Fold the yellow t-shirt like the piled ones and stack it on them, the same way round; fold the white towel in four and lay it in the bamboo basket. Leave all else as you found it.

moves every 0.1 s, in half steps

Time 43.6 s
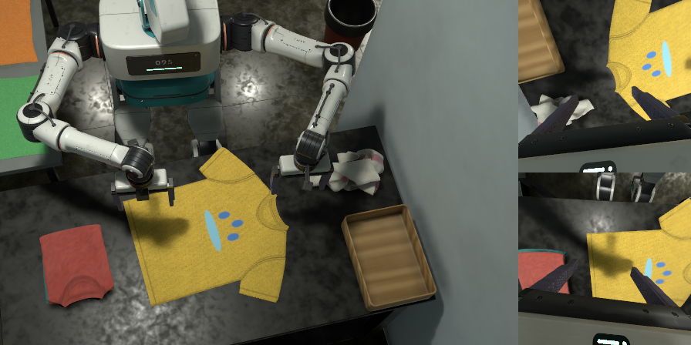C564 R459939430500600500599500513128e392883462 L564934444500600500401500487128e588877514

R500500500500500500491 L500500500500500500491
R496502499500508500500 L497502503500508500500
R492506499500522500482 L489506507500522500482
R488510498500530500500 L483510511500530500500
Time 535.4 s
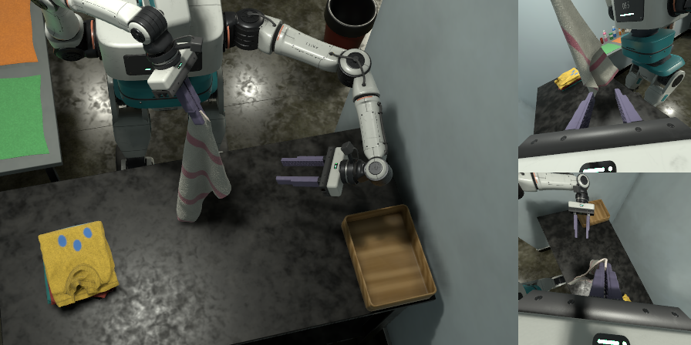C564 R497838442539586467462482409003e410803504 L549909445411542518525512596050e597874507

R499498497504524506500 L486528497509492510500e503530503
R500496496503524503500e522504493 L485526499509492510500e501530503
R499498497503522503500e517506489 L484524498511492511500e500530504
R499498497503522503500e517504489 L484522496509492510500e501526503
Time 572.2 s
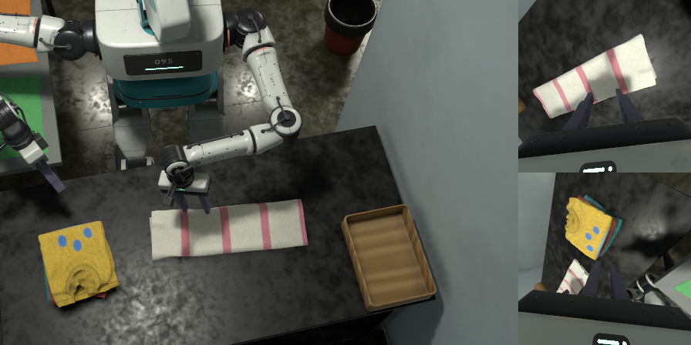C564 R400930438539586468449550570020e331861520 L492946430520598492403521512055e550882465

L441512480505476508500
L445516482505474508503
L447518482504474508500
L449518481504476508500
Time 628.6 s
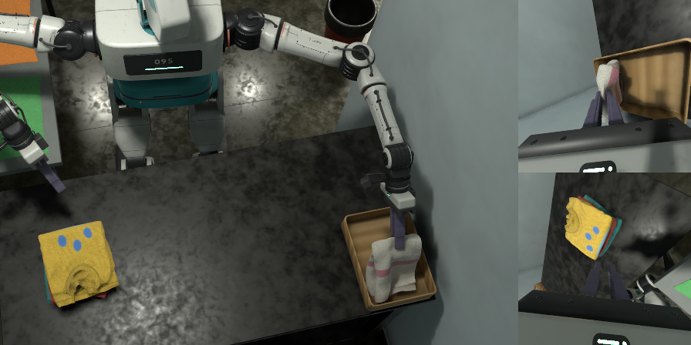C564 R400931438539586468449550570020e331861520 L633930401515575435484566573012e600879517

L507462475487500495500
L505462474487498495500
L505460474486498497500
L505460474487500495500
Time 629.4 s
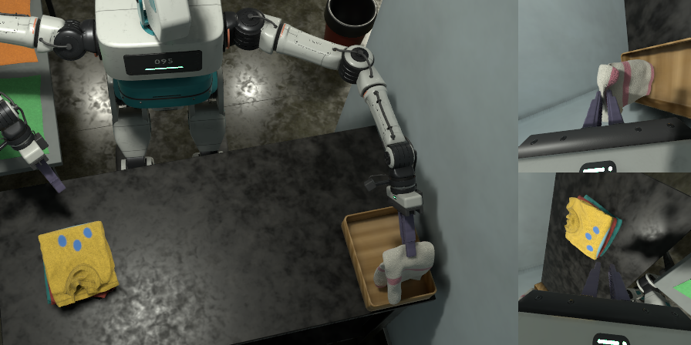C564 R400931438539586468449550570020e331861520 L635913390520561423488579560012e599878513

L506468472485498494500
L507470469483500494500
L507474469483500494500
L506474466481498493500
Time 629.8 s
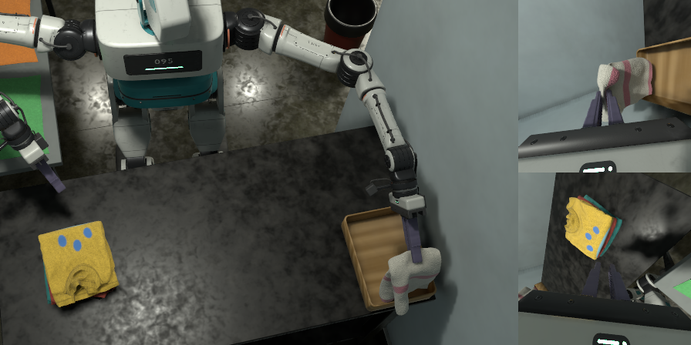C564 R400931438539586468449550570020e331861520 L637907383523552417491586551011e598878510

L507476464479498492500
L509482465481498493500
L509488465483500494500
L509494463484500492500
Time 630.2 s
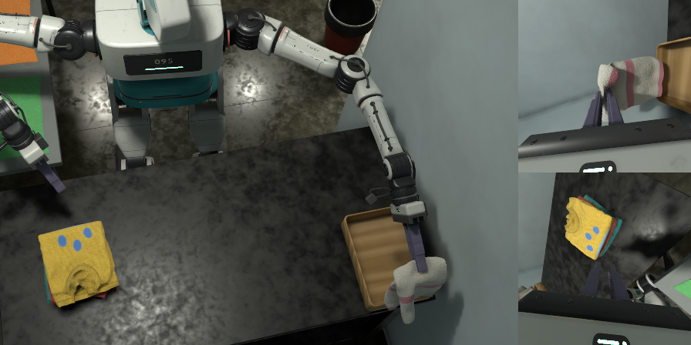C564 R400931438539586468449550570020e331861520 L638903376526540412495591540011e596880506

L509502463486498493500
L509508465488498493500
L507512469489498494500
L508516479
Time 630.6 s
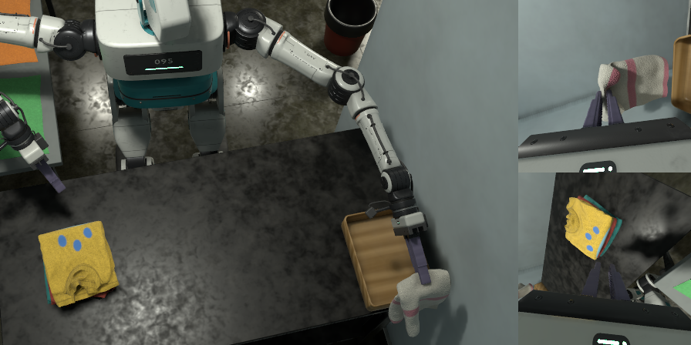C564 R400931438539586468449550570020e331861520 L640904368528531409499595532011e592884498

L504518489
L502522494
L501526496
L501526498
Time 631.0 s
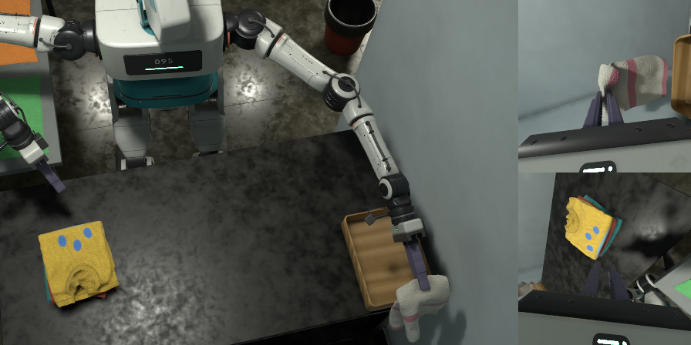C564 R400931438539586468449550570020e331861520 L640909366529529409499595531011e590887495

L500524500
L498514499
hold
hold
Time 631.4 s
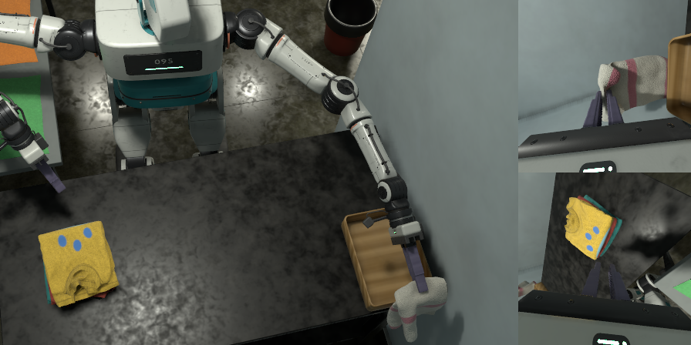C564 R400931438539586468449550570020e331861520 L640913366529529409499595531011e589889495

hold
hold
hold
hold
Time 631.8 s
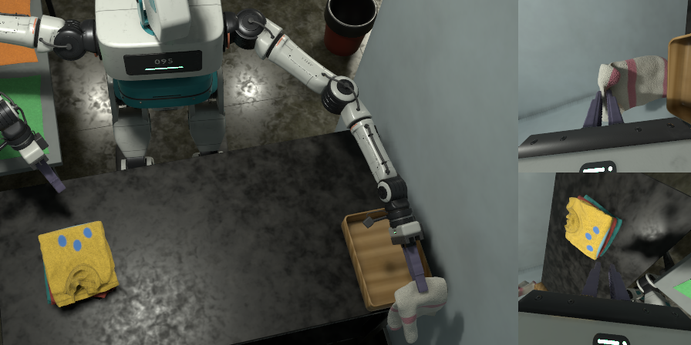C564 R400931438539586468449550570020e331861520 L640913366529529409499595531011e589889495

hold
hold
hold
hold
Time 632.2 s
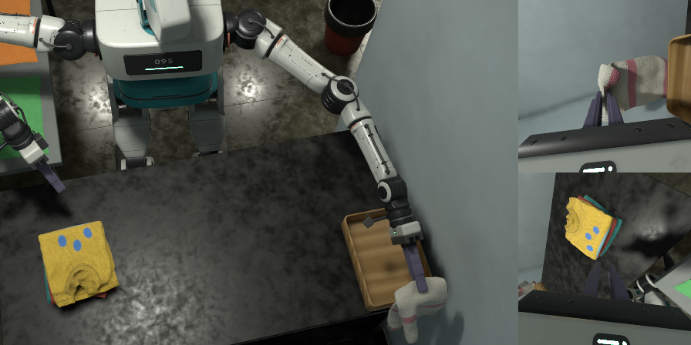C564 R400931438539586468449550570020e331861520 L640913366529529409499595531011e589889495

hold
hold
hold
hold
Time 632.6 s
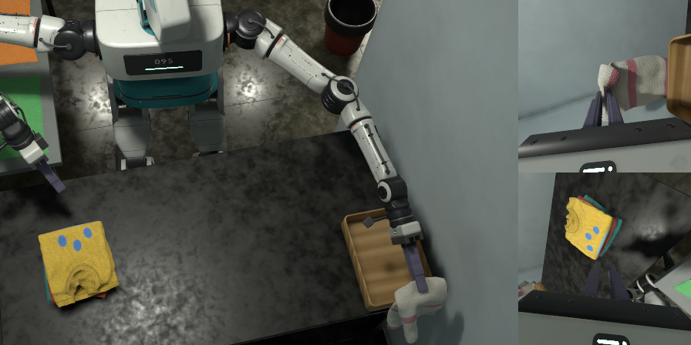C564 R400931438539586468449550570020e331861520 L640913366529529409499595531011e589889495

hold
hold
hold
hold
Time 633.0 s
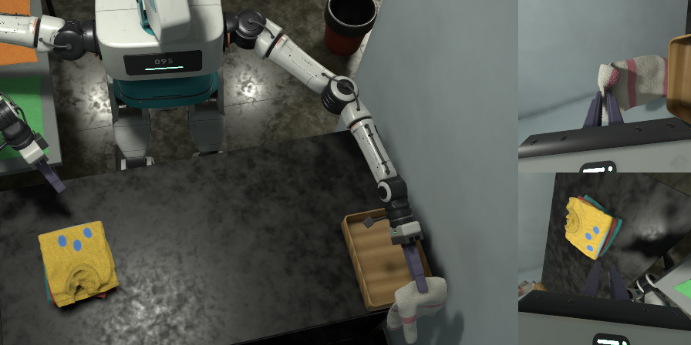C564 R400931438539586468449550570020e331861520 L640913366529529409499595531011e589889495

hold
hold
hold
hold
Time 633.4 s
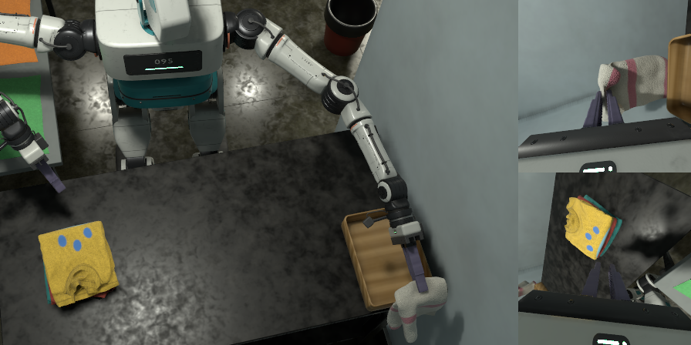C564 R400931438539586468449550570020e331861520 L640913366529529409499595531011e589889495

hold
hold
hold
hold
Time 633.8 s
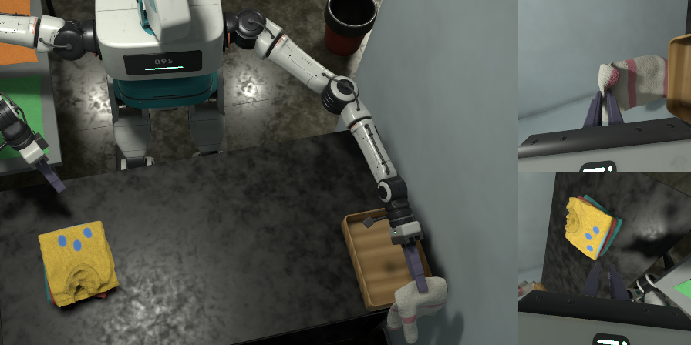C564 R400931438539586468449550570020e331861520 L640913366529529409499595531011e589889495

hold
hold
hold
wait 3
L500502506500500500500e508490507
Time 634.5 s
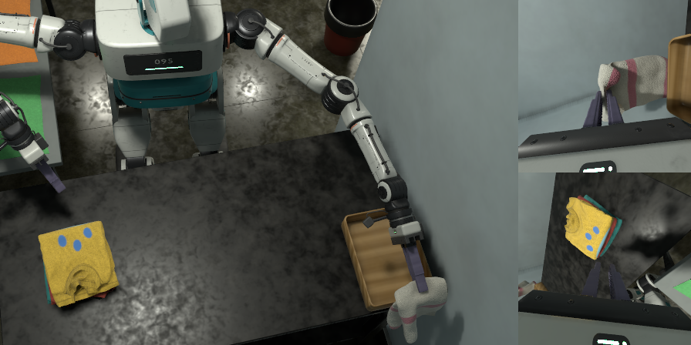C564 R400931438539586468449550570020e331861520 L640913366529529409499595531011e589889495

L498506512501500503500
L498506516503502503500
L497508518504502501500
L496508518504502501500
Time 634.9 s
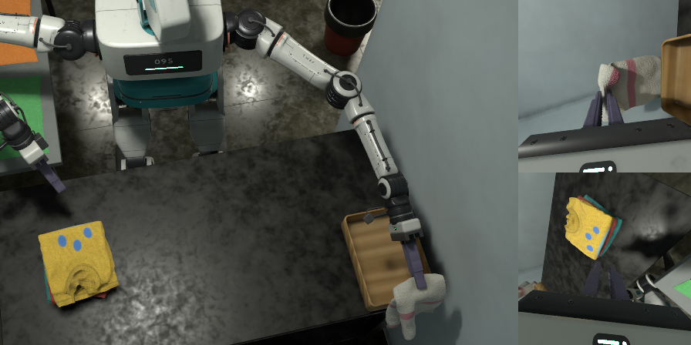C564 R400931438539586468449550570020e331861520 L640914368528532409498594533011e592887499

L495508519505502504500
L494510521507502505500
L496512522507500503500
L496512522509500503500
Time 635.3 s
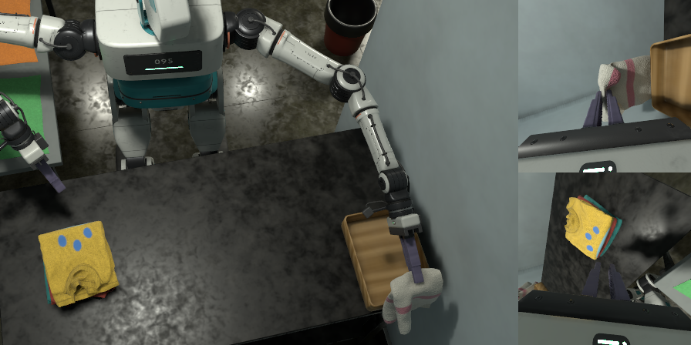C564 R400931438539586468449550570020e331861520 L639917373526537411496593538011e594885503

L494512521511502506500
L495512524511502506500
L495514524511500504500
L495516524511500504500
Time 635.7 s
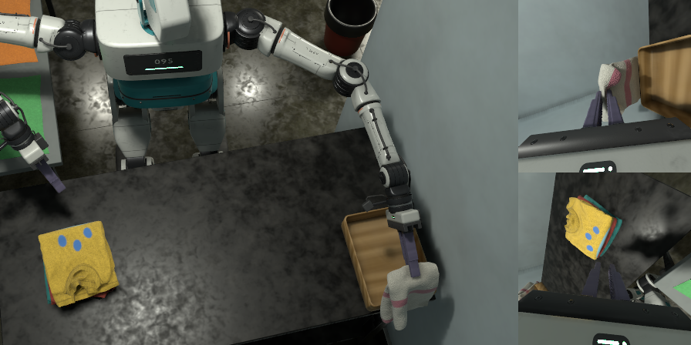C564 R400930438539586468449550570020e331861520 L638920378524545414493589545011e596884507

L493516525513502505500
L495518526513502505500
L495518524511500504500
L495520524511500504500
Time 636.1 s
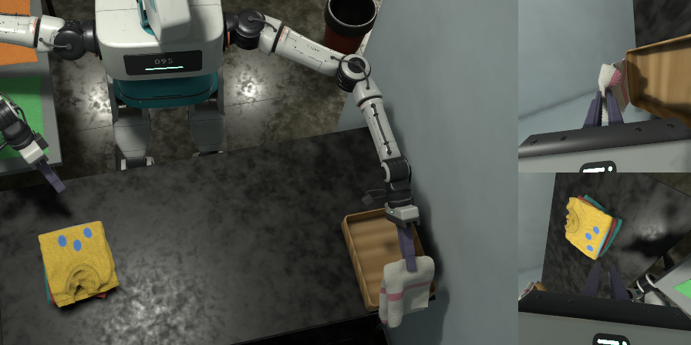C564 R400930438539586468449550570020e331861520 L637923383522552417491585551011e598883510

L495520524513500505500
L495520524513500505500
L493520525513502505500
L493520525513502505500
